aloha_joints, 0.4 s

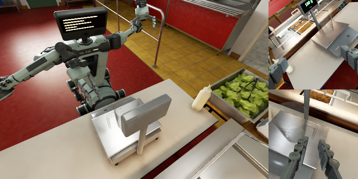R joints 97 47 -63 125 -109 92 63, 552 -110 1003, 71 18 -69, 21 -98 -4, 26. L joints 95 120 -30 130 -43 73 -11, 303 313 1139, 79 -41 -45, -54 -81 -22, 116. Torso joints 233. Camera 960 -174 1460, -58 39 -72, 52 85 4
[1.665, 2.089, -0.523, 2.273, -0.743, 1.272, -0.183, 1.00, 1.693, 0.823, -1.098, 2.175, -1.907, 1.601, 1.092, 0.22, 0.233]

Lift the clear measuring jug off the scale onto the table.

[1.666, 2.088, -0.524, 2.273, -0.741, 1.272, -0.184, 1.00, 1.720, 0.673, -1.199, 2.124, -2.005, 1.765, 1.305, 0.22, 0.233]
